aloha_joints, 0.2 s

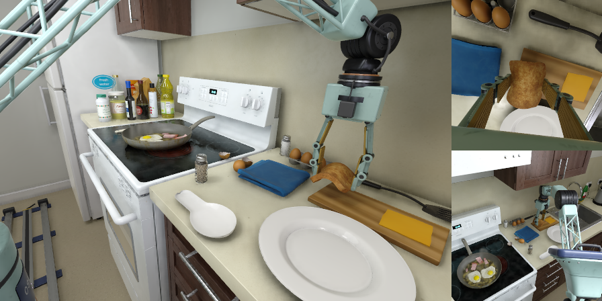R joints 29 43 71 0 66 -37, 843 -445 995, 0 0 -100, 14 -99 0, 86. Torso joints 16. Base. Camera 251 -646 1259, 62 70 -35, 75 -65 4
[0.500, 0.758, 1.236, -0.004, 1.147, -0.637, 0.49, 0.016, 0.000, 0.000, 0.000]

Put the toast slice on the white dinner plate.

[0.544, 0.709, 1.327, 0.000, 1.105, -0.647, 0.49, 0.016, 0.000, 0.000, 0.000]
